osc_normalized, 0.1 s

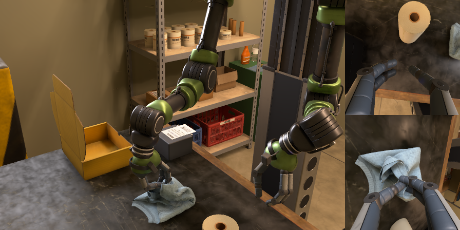R 522 2 929, -46 0 -89, -89 0 46, 0, tips 0 -2 140, 12 1 143, -12 9 145. L 387 288 1000, 34 0 -94, 0 -100 0, 24, tips 0 21 146, 12 -20 147, -12 -20 146. Base. Camera 1047 750 1612, -54 -71 -44, -80 61 0

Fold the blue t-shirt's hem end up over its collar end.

[0.008, 0.001, -0.008, 0.000, 0.000, 0.000, 1.00, 0.000, 0.000, 0.000, 0.000, 0.000, 0.000, 0.000, 0.000, 0.000, 0.000, 0.000, 0.000, 0.000, 0.000, 0.000, 0.61, 0.000, 0.000, 0.000, 0.000, 0.000, 0.000, 0.000, 0.000, 0.000, 0.000, 0.000, 0.000]
